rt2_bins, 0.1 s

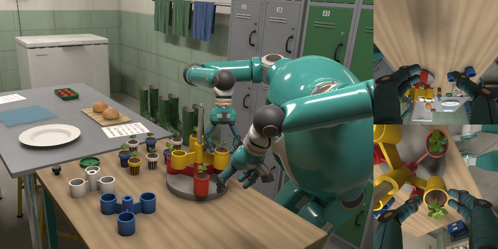R 341 63 166, 1 21 -98, -100 10 1, 49, tips 0 -34 146, 12 32 147, -12 32 147. L 379 365 201, 18 -40 -90, 91 42 0, 61, tips 0 40 146, 12 -39 147, -12 -39 147. Base. Camera 616 1172 675, -13 -93 -35, -99 12 3

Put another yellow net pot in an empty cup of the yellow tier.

0 127 127 137 128 128 128 129 128 126 128 128 130 128 128 130 128 128 128 128 128 128 128 129 128 128 128 128 128 128 128 128 128 128 128 128
